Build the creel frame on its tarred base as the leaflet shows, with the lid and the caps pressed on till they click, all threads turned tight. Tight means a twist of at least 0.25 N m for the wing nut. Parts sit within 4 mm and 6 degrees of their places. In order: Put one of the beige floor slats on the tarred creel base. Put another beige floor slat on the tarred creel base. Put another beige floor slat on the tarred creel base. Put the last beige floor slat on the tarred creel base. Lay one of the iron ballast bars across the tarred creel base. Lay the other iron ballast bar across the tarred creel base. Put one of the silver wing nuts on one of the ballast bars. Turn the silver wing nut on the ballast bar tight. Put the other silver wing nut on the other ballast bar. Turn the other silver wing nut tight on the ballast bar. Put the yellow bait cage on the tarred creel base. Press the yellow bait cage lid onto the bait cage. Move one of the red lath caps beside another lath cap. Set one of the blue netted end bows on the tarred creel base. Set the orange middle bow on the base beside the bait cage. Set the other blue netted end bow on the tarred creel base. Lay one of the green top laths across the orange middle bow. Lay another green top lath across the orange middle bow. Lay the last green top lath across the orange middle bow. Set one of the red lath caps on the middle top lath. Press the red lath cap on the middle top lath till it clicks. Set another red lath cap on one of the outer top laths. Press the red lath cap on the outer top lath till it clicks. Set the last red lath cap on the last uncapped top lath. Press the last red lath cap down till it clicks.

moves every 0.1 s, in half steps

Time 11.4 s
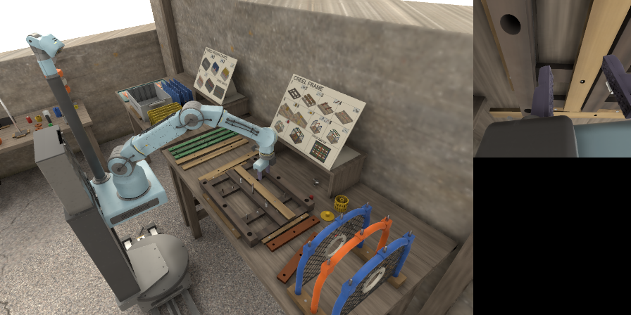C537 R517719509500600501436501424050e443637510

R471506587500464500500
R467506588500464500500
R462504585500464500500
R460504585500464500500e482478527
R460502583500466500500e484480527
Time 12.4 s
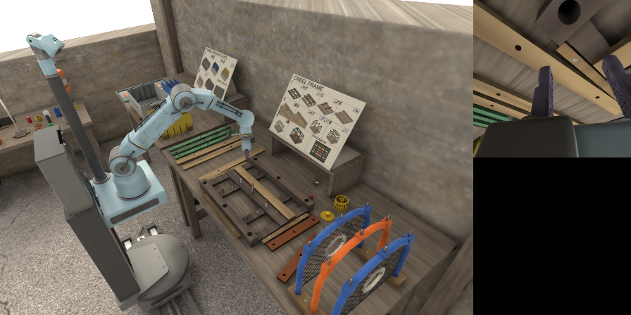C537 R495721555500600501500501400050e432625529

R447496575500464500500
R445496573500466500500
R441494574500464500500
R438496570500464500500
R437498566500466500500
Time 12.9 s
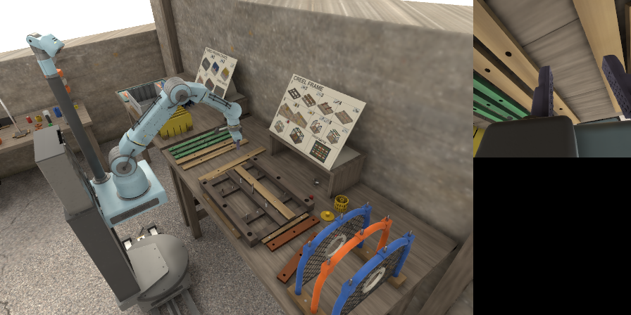C537 R479720576500600501533501406050e425621538

R433498565500466500500
R431506561500468500500
R437526548500474500500
R449544534500484500500
R472546518
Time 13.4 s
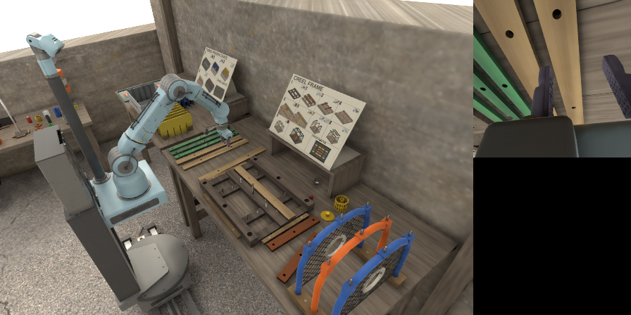C537 R463725588500600500554500416050e420619546

R491536505
R500520500
R500506500
hold
hold
R501514504500498500500
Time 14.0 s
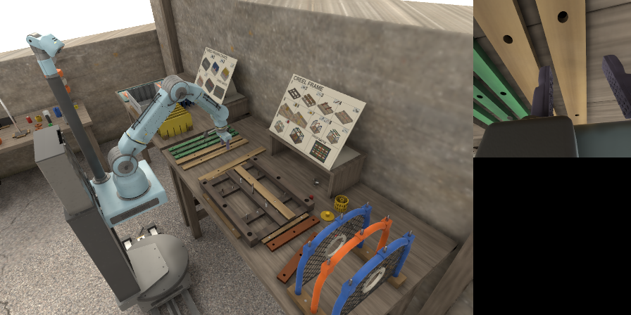C537 R462730589500600501554501416050e421622548

R501528506
R501534506498498500500
R500530500
R501518496
R503506493
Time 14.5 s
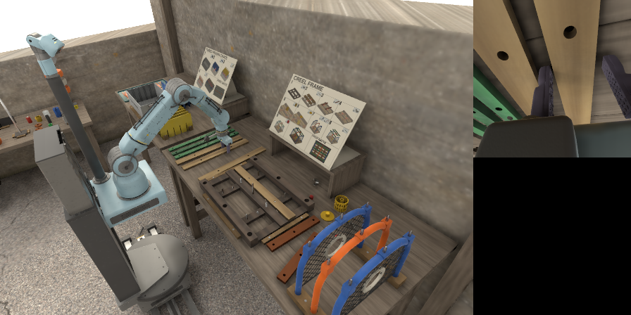C537 R462737590499600500555500417050e424626550

hold
hold
R502498500500500500460
R500498500500500500460
R500500500500500500460
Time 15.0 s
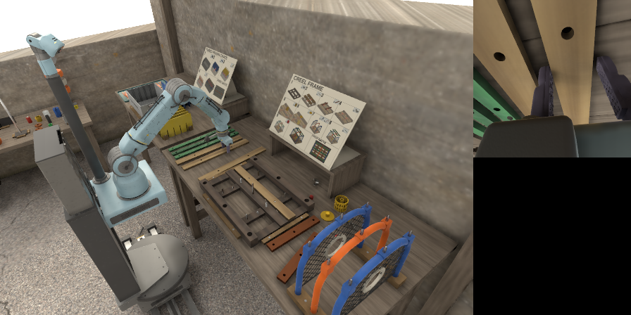C537 R463737589500600500555500417045e424626550

R500500500500500500460
hold
hold
hold
hold
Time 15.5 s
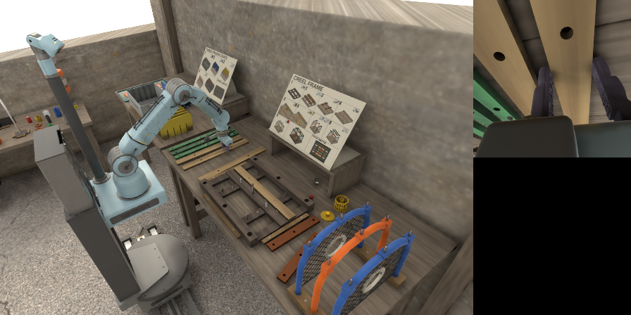C537 R463737589500600500555500417039e424626550

R500484500
R499464496
R503444479500492500500
R506434459500484500500
R509446440500474500500e494460436
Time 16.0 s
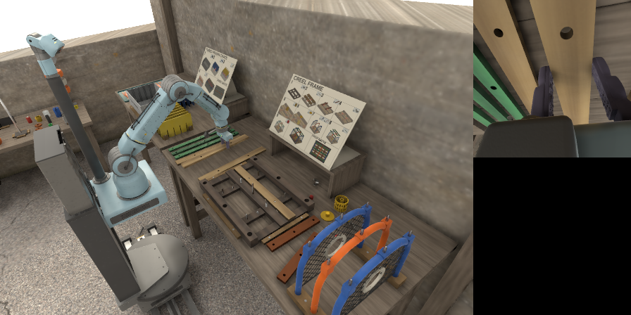C537 R463728586500600500559500419039e421619544

R511466427500468500500
R514480421500464500500
R512486421500464500500
R512490421500464500500
R514492419500464500500
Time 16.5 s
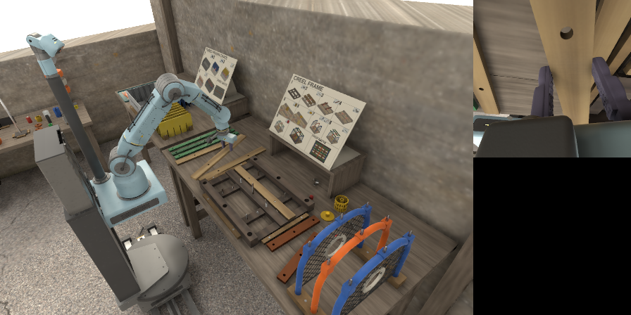C537 R466720564501600500584500445039e421612526

R512492419498466502500
R514492421498466500500
R514494419500464500500
R512494419500464500500
R512496419500464500500
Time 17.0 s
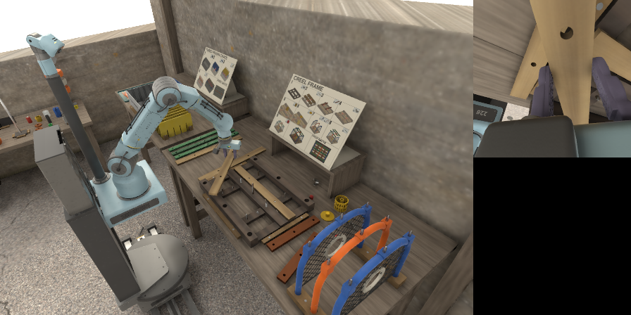C537 R469718544500600500596500473039e421610510

R512494423500464500500
R514494419500464500500
R512494419500464500500
R512496421500464500500
R514496419500464500500
